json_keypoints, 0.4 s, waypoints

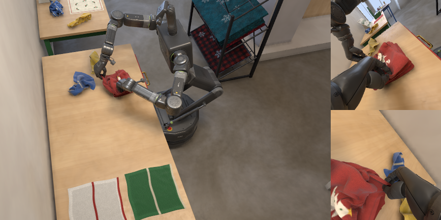R 559 24 856, -21 -6 -98, 94 25 -22, 0, tips 17 49 121, 20 60 126, 4 52 124, -13 50 122, -28 51 109. L 440 177 845, 2 -11 -99, -17 98 -11, 0, tips 18 -51 120, 29 -56 125, 5 -54 124, -12 -51 121, -27 -53 110. Base. Camera 690 1542 2383, -24 -57 -78, -95 31 6
{"right": {"points": [584.6, 30.8, 973.3, 549.6, 21.1, 858.5, 568.5, 26.0, 854.1], "thumb": [16.8, 49.0, 120.6], "index": [19.6, 59.6, 126.3], "middle": [4.2, 52.2, 124.0], "ring": [-12.6, 49.7, 121.9], "little": [-27.9, 51.4, 109.5]}, "left": {"points": [438.4, 189.8, 963.9, 438.6, 186.7, 843.6, 442.0, 167.1, 845.7], "thumb": [17.5, -51.2, 119.6], "index": [29.3, -56.0, 125.3], "middle": [4.5, -53.6, 123.7], "ring": [-12.1, -50.9, 121.4], "little": [-27.4, -52.5, 109.5]}, "base": [0.0, 0.0, 0.000]}

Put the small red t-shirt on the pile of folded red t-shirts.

{"right": {"points": [576.1, 28.2, 975.1, 546.1, 20.3, 858.8, 565.1, 25.3, 855.3], "thumb": [20.2, 75.1, 104.8], "index": [19.9, 34.9, 115.1], "middle": [4.9, 44.5, 119.9], "ring": [-12.6, 50.5, 121.9], "little": [-27.7, 52.4, 109.5]}, "left": {"points": [438.8, 190.2, 963.9, 438.7, 187.1, 843.5, 441.9, 167.4, 845.7], "thumb": [19.8, -73.4, 105.7], "index": [19.3, -36.4, 115.7], "middle": [4.4, -46.7, 120.3], "ring": [-12.1, -51.8, 121.1], "little": [-27.1, -54.3, 109.5]}, "base": [0.2, 0.6, 0.001]}
